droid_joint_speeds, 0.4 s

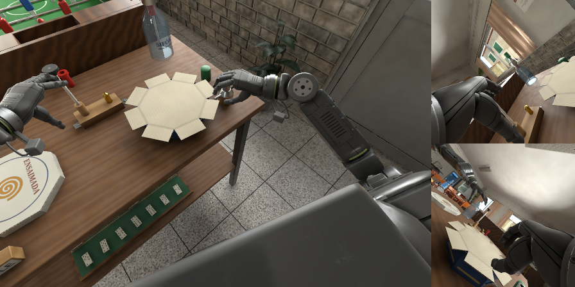R joints 2 43 0 115 100 -45 -50, 491 -197 116, 42 55 -72, 44 57 69, 30, tips 13 18 104, 18 61 105, 3 60 105, -11 61 102, -23 63 92. L joints 73 69 -82 124 21 -32 66, 553 181 173, 52 -24 -82, -74 35 -57, 81, tips 13 11 103, 18 -89 104, 3 -90 105, -11 -90 102, -24 -88 86. Torso joints 618. Base. Camera 117 -26 515, 50 -20 -84, -37 -93 0

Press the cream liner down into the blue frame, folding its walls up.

[0.29, 0.16, -0.35, 0.08, -0.67, 0.09, 0.82, 0.31, 0.000, -0.037, 0.000, 0.000, 0.034, 0.000, 0.000, 0.037, 0.000, 0.000, 0.032, 0.000, 0.000, 0.034, -0.002, 0.15, -0.30, -0.09, -0.09, 0.30, -0.32, -0.18, 0.04, 0.000, -0.013, 0.002, 0.000, 0.012, 0.002, 0.000, 0.012, 0.000, 0.000, 0.015, 0.000, 0.000, 0.007, 0.005, 0.000, 0.000, 0.000, 0.000]
